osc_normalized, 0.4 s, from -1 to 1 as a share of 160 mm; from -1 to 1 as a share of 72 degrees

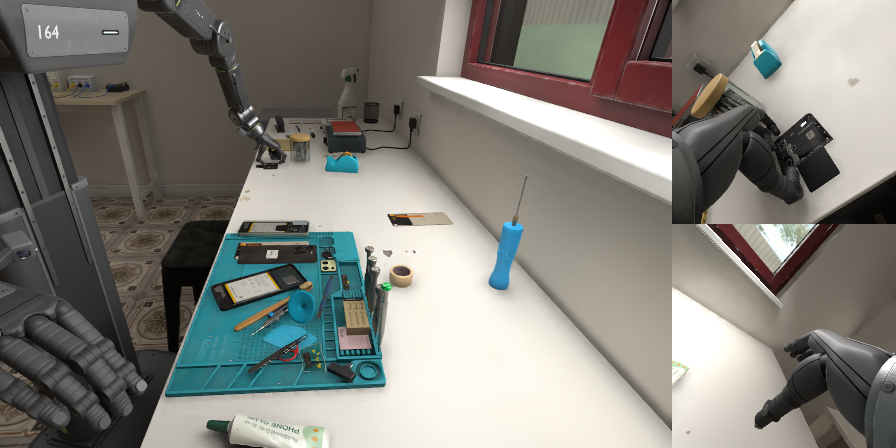R 429 -404 940, 54 -8 -84, 83 -12 55, 81, tips 13 -10 103, 18 89 104, 3 90 105, -11 90 102, -24 88 86. L 139 684 749, -2 -1 -100, -96 -28 3, 32, tips 13 -9 92, 13 -70 91, 5 -36 62, -8 -34 55, -18 -33 50. Base. Camera 638 -551 1180, -18 87 -45, 98 21 2

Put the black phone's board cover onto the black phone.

[0.000, 0.000, 0.000, 0.000, 0.000, 0.000, -1.00, 0.000, 0.000, 0.000, 0.000, 0.000, 0.000, 0.000, 0.000, 0.000, 0.000, 0.000, 0.000, 0.000, 0.000, 0.000, 0.002, -0.006, -0.011, 0.000, 0.000, 0.000, 0.68, 0.006, -0.065, -0.010, 0.007, 0.071, -0.012, 0.000, 0.001, -0.018, 0.000, 0.000, -0.019, 0.004, 0.002, -0.009, 0.000, 0.000, 0.000]
